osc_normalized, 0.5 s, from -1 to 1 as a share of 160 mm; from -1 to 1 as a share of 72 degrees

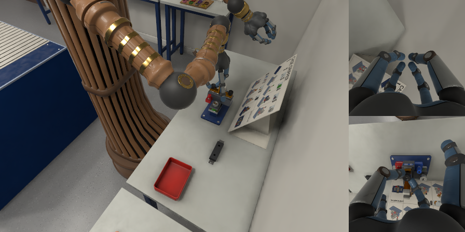R 500 45 159, 9 -12 -99, 78 63 0, 19, tips 0 -19 178, 117 0 176, 0 19 178, -121 0 175. L 674 459 238, 75 27 -60, -11 95 29, 19, tips 0 19 179, 20 0 179, 0 -19 179, -19 0 179. Base. Camera 654 -721 845, -27 57 -78, 90 43 0

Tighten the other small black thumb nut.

[-0.001, -0.005, 0.000, -0.001, -0.002, 0.685, 0.73, 0.000, -0.027, -0.002, 0.000, 0.000, 0.000, 0.004, 0.032, 0.002, 0.000, 0.000, 0.000, 0.000, 0.000, 0.000, 0.000, 0.000, 0.000, 0.80, 0.000, 0.000, 0.000, 0.000, 0.000, 0.000, 0.000, 0.000, 0.000, 0.000, 0.000, 0.000, 0.000, 0.000, 0.000]
